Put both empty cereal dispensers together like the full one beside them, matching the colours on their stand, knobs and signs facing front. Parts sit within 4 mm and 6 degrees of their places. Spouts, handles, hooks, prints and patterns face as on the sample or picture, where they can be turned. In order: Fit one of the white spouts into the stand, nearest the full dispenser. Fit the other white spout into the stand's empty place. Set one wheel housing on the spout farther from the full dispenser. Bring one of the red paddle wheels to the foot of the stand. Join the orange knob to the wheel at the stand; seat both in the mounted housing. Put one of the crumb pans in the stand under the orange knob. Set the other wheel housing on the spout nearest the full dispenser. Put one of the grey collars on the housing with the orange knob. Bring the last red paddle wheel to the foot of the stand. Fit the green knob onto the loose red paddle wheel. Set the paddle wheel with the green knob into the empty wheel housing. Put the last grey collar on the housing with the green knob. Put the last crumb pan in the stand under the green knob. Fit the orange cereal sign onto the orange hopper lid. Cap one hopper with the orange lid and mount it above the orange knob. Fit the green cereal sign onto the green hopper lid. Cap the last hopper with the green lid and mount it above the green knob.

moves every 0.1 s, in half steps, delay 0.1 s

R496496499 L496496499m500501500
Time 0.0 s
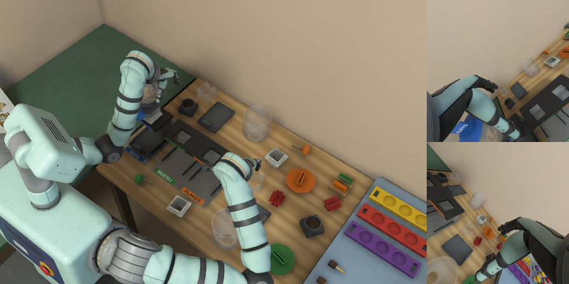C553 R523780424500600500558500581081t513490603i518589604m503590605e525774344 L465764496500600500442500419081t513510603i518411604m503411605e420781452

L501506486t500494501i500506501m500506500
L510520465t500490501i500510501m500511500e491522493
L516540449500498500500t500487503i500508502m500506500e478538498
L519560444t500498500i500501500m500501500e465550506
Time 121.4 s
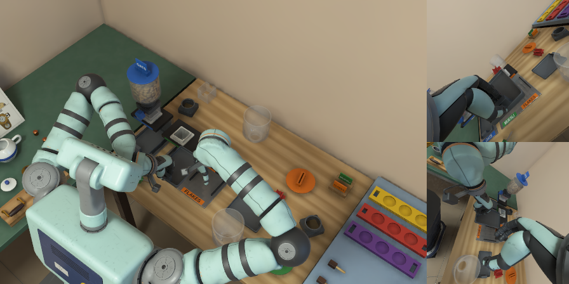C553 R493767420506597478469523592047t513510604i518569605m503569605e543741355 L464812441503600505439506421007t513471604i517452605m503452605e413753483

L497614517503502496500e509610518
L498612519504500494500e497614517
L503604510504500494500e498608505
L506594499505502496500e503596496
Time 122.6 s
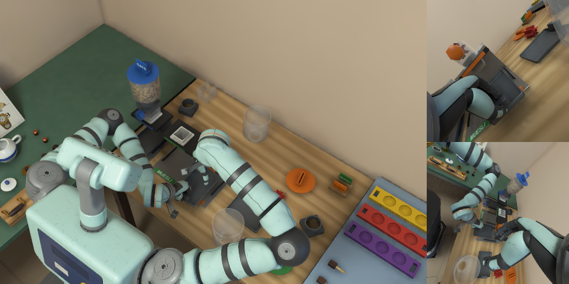C553 R493767420506597478469523592047t513510604i518569605m503569605e543741355 L477853454509599512439515422007t513472604i517452605m503452605e414788486

L527512536
L516514523
L508508512
hold
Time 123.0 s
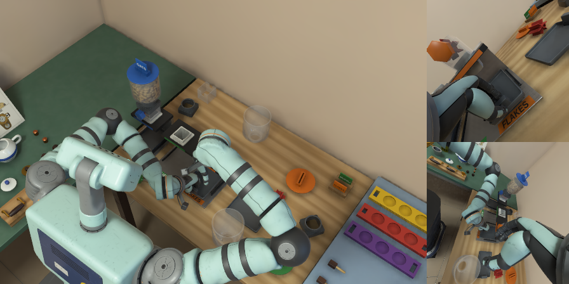C553 R493767420506597478469523592047t513510604i518569605m503569605e543741355 L483856462510599512439515422007t513472604i517452605m503452605e413789486

L497496499
hold
hold
hold
L496496500
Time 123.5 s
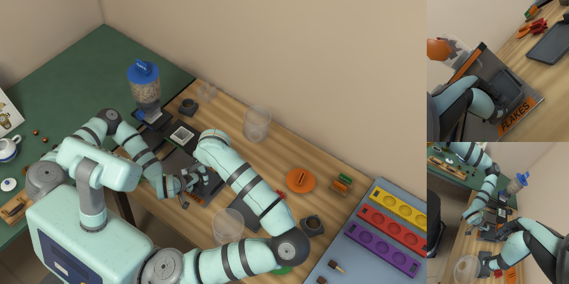C553 R493767420506597478469523592047t513510604i518569605m503569605e543741355 L483857462510599512439515422007t513472604i517452605m503452605e413789486

L496496502
hold
L497496499
hold
hold
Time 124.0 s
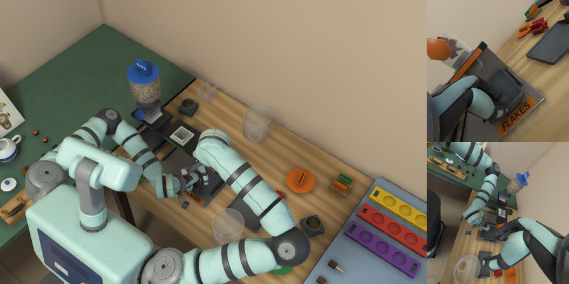C553 R493767420506597478469523592047t513510604i518569605m503569605e543741355 L483856462510599512439515422007t513472604i517452605m503452605e413789486

L500498500499504498500
L502500504499506498500
L502504504498504501500
L501508502
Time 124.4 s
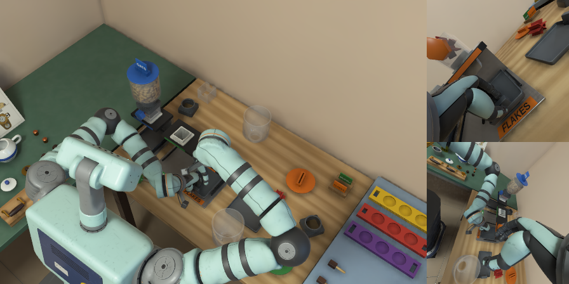C553 R493767420506597478469523592047t513510604i518569605m503569605e543741355 L483857463510599510437515424007t513472604i517452605m503452605e412789486

L501506502496500502500
L501502502494500505500
L500498500495500503500t500486496
hold
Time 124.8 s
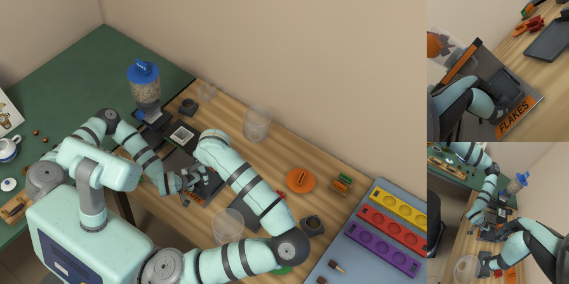C553 R493767420506597478469523592047t513510604i518569605m503569605e543741355 L484859463508599507436510424007t513472604i517452605m503452605e412790486

L497496499500500500500
hold
Lt500489497i500509497m501505498
Lt500496499i500503499m500502499
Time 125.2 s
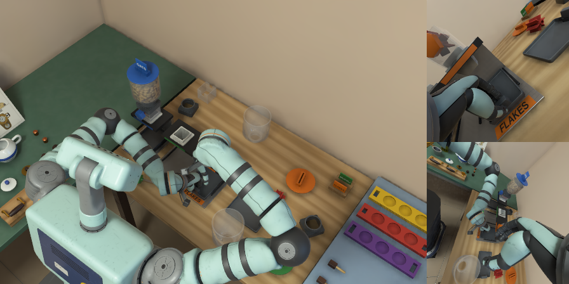C553 R493767420506597478469523592047t513510604i518569605m503569605e543741355 L484859463508599507436510424008t512472605i517452606m503452605e411790486

Lt500501500i500499500m500499500
Lt500501500i500499500m500499500
Lt500502500i500498500m500498500
Lt500502500i500498500m500498500
Lt500505500i500494500m500495500
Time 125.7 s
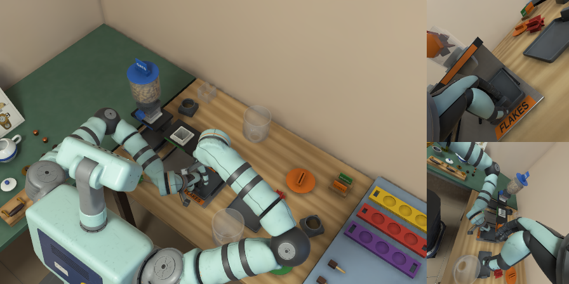C553 R493767420506597478469523592047t513510604i518569605m503569605e543741355 L484859463508599507436510424013t512475605i517449606m503449605e411790486

Lt500503500m500495500
Lt500501500
Lm501498500
L497496499
L497488499
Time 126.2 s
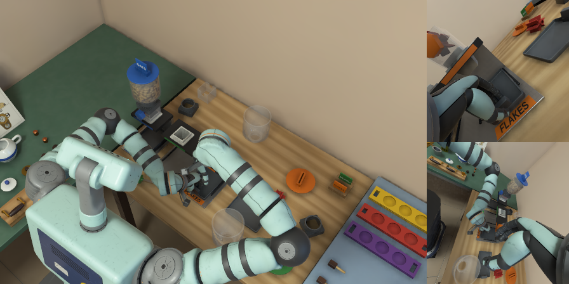C553 R493767420506597478469523592047t513510604i518569605m503569605e543741355 L484859463508599507436510424020t512477605i518445606m503445605e411789486

L497480499
L497474499e502480504
L496466497t500502500i500498500m500498500
L492450484501502502500t500507500i500493500m500493500
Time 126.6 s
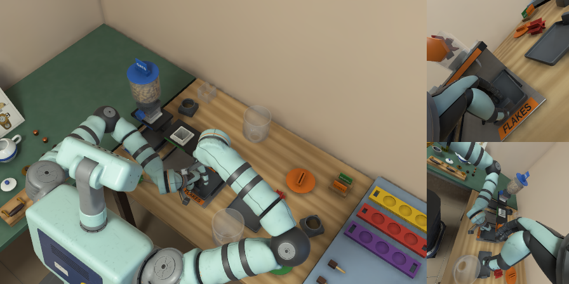C553 R493767420506597478469523592047t513510604i518569605m503569605e543741355 L483855463508599507436510424020t512477605i518444606m504444605e411785487

L485434469499504503500t500513500i500487500m500487500
L474416461496506502500t501517500i500484500m500484500
L467400460496508502500t501518500i500482500m500482500e491424504
L464392467499508503500t500516500i500485500m500485500
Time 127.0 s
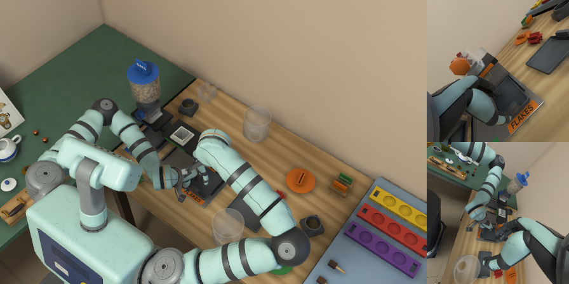C553 R493767420506597478469523592047t513510604i518569605m503569605e543741355 L480839456507600505433509426048t513491605i518430606m503430606e411773488

L461388475499508503500i500490499
L460386486497508504500
L461386497498508505500
L463384507497508504500
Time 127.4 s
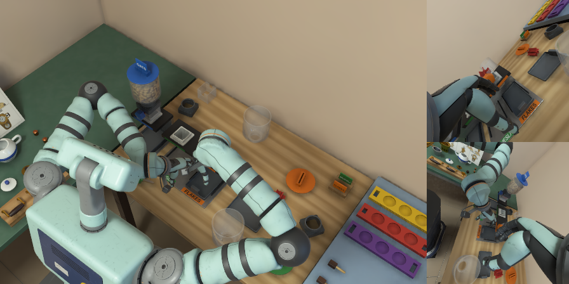C553 R493767420506597478469523592047t513510604i518569605m503569605e543741355 L470811452505600504428506431074t512504605i518417605m503418606e402753488

L468384516497508504500
L469384524499508503500
L472384529499508503500
L476386536497506504500
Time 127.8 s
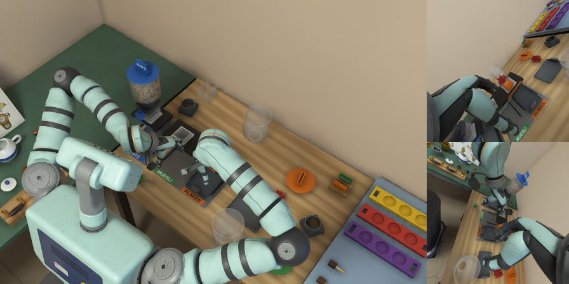C553 R493767420506597478469523592047t513510604i518569605m503569605e543741355 L464789456504600503424505435074t512504605i518417605m503418606e384741486

L478388542497506504500e449482492
L479390544499508503500
L478392546499508503500
L478400546499506503500
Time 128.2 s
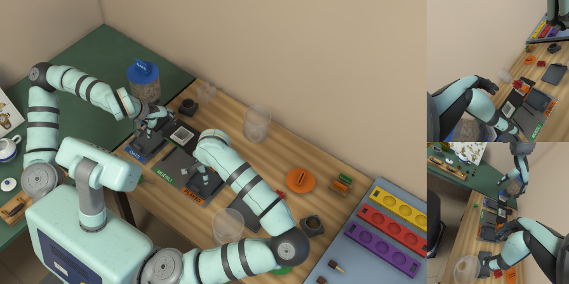C553 R493767420506597478469523592047t513510604i518569605m503569605e543741355 L460765466502600500420502439074t512504605i518417605m503418606e374736484

L477412545501506502500
L474428537501504502500
L471446527501502502500
L480470514
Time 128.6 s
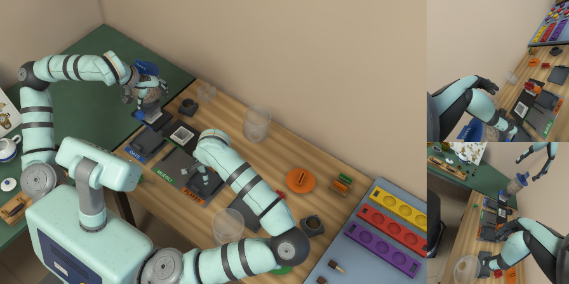C553 R493767420506597478469523592047t513510604i518569605m503569605e543741355 L454747475500600500418500443074t512504605i518417605m503418606e369733482

hold
hold
L501498497
hold
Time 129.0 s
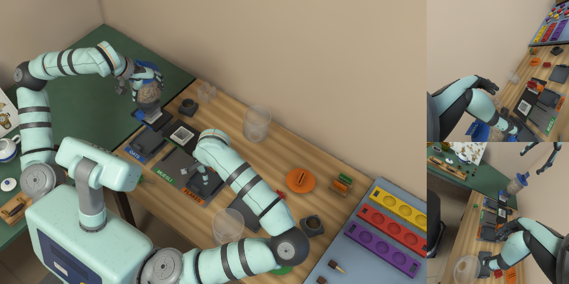C553 R493767420506597478469523592047t513510604i518569605m503569605e543741355 L453745477500600500418500443074t512504605i518417605m503418606e369733481

hold
L498496496
hold
hold
L499498498
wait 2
R499502498 L499504498
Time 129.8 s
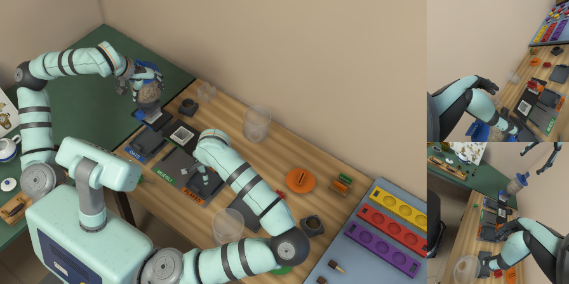C553 R493767420506597478469523592047t513510604i518569605m503569605e543741355 L453745476500600500418500443074t512504605i518417605m503418606e369733481

R500516500e505524511 L500518500e505520506
R501534502498500501500e511546517 L502534504498502501500e507538510
R503548505e514558520 L503548505e509550513
R502552504e515558517 L503552505e504550513
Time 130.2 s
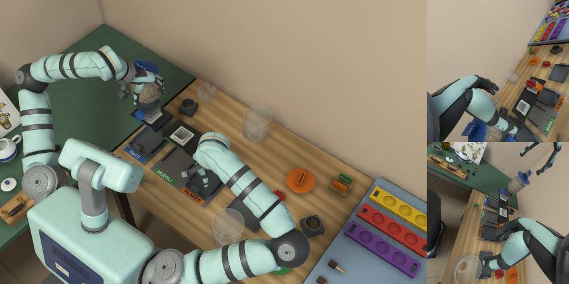C553 R493773420506597477469523592047t513510604i518569605m503569605e545750357 L453751477499600499417499444074t512504605i518417605m503418606e370740484

R499546498e513554514 L500546500e504546513
R496536496e512548514 L496536493e506544513
R495532494e510546515 L495532494e508542512
R497532495e510546515 L496530496e508542512
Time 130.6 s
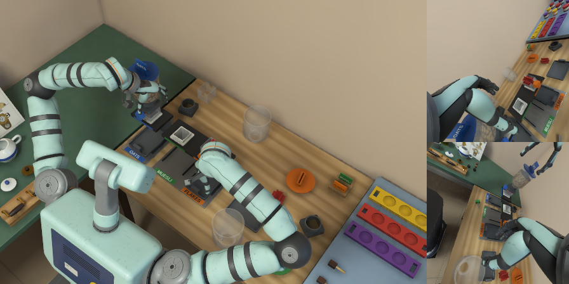C553 R493785421506597478469523592047t513510604i518569605m503569605e548761360 L454763477499600499418499443074t512504605i518417605m503418606e370750486

R498528496e510544515 L497528495e509540509
R496518496e507542519 L495518494e510538506
R495504494502500499500e504524513 L494502492502500499500e508522503
R496494496 L495492494
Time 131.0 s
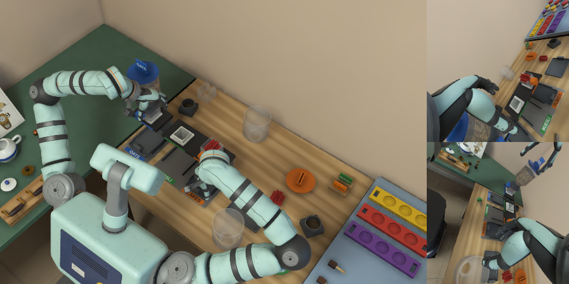C553 R493790420506597478469523592047t513510604i518569605m503569605e549769363 L453768477500600500417500444074t512504605i518417605m503418606e372757487

R495492494
hold
L500500500
hold
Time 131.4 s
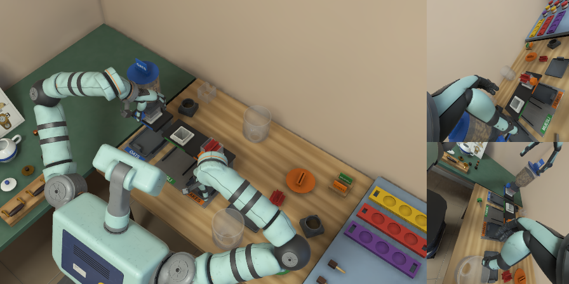C553 R492789419506597478469523592047t513510604i518569605m503569605e549768363 L453767476500600500417500444074t512504605i518417605m503418606e371757487

B504507496
R499498498 B510519487
B517531478
B523540473
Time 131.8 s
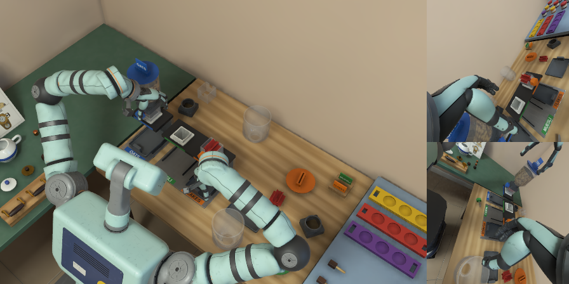C553 R492789422505598479472522593047t513510604i518569605m503569605e545768366 L454766479500600501416500446074t512504605i518417605m503418606e372757496

B526546469
B526547468
B524542471
B519534477
